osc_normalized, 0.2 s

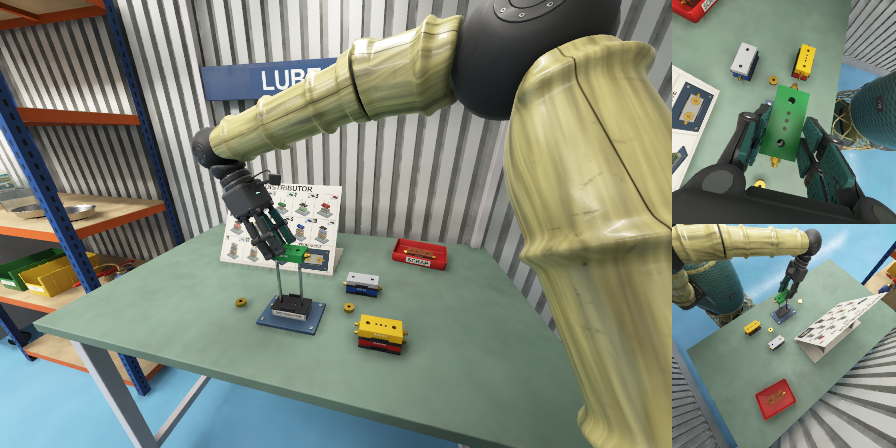R 598 116 203, -13 -48 -87, -97 25 0, 44. Base. Camera 143 -3 435, 93 -2 -38, -3 -100 0

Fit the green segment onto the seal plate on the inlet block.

[-0.004, -0.008, -0.049, 0.000, 0.000, 0.000, 0.41, 0.000, 0.000, 0.000]
